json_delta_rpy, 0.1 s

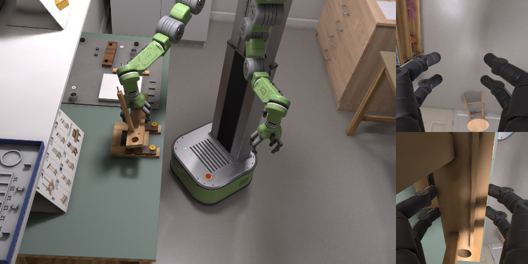R 588 66 161, -11 8 -99, -81 57 14, 64, tips 18 -40 146, 18 40 146, -18 40 147, -18 -40 146. L 241 504 202, 0 0 -100, -88 47 0, 59, tips 19 38 146, 18 -38 146, -18 -38 146, -18 38 146. Base. Camera 1225 1184 1579, -44 -49 -76, -81 57 10

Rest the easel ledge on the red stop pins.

{"right": {"position": {"x": -1.1, "y": 0.6, "z": -4.8}, "grip": 0.39}, "left": {"grip": 0.48}}
